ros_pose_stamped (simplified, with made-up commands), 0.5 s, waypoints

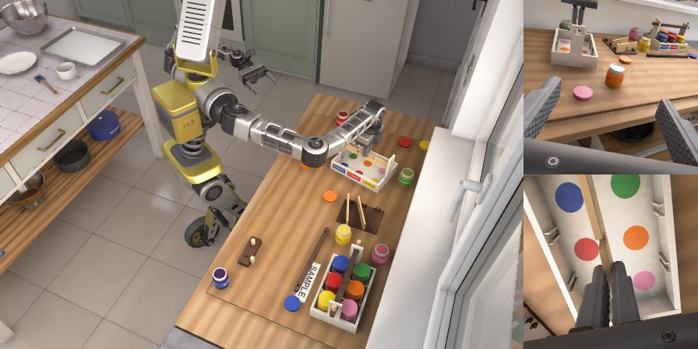R 470 -463 109, 0 0 -100, 97 25 0, 5. L 335 7 203, 3 -98 -17, -100 -4 0, 90. Base. Camera -510 -1259 1328, 36 57 -74, 82 -57 -4
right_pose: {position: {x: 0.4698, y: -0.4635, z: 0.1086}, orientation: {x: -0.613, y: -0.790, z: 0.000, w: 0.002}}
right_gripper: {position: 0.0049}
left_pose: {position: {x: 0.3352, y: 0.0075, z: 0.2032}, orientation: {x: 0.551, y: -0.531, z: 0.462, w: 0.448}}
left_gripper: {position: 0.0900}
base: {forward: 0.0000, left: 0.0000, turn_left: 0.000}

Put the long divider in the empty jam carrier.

right_pose: {position: {x: 0.4701, y: -0.4633, z: 0.0953}, orientation: {x: -0.612, y: -0.791, z: 0.000, w: 0.001}}
right_gripper: {position: 0.0000}
left_pose: {position: {x: 0.3354, y: 0.0076, z: 0.2032}, orientation: {x: 0.551, y: -0.531, z: 0.462, w: 0.447}}
base: {forward: -0.0002, left: 0.0000, turn_left: 0.000}
